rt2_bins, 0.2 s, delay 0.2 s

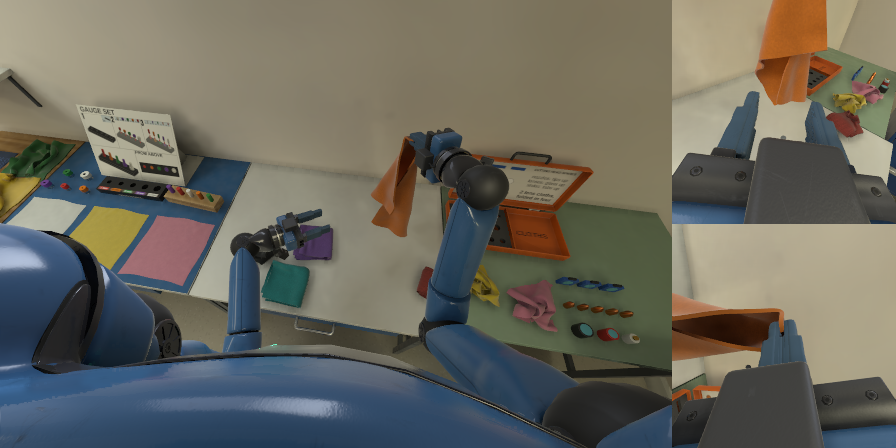R 601 -91 1294, 86 39 -31, 29 13 95, 3. L 485 122 1062, 57 -82 -8, -82 -57 0, 50. Base. Head 10 58. Camera 98 12 1688, 52 9 -85, 17 -98 0

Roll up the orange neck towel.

0 128 129 128 127 128 125 255 128 127 128 128 127 129 120 128 128 128 128 128
